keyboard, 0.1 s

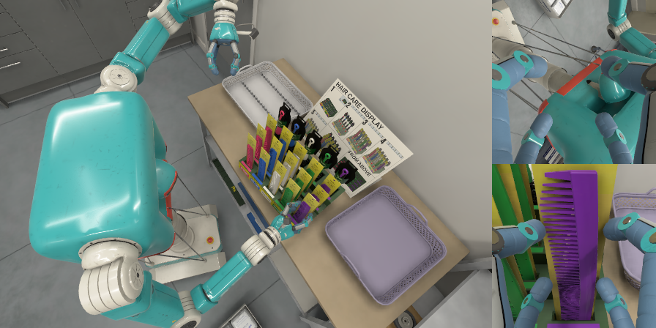R 223 816 238, 78 15 61, 35 70 -62, 62, tips 0 -37 122, 38 0 123, 0 38 123, -36 0 123. L -47 521 592, -1 71 -71, 70 -50 -51, 60, tips 0 37 123, 36 0 123, 0 -37 123, -36 0 123. Base. Camera 981, 3 89 46, 100 -4 0

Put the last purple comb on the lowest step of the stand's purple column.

R> f5 x16 L> x1
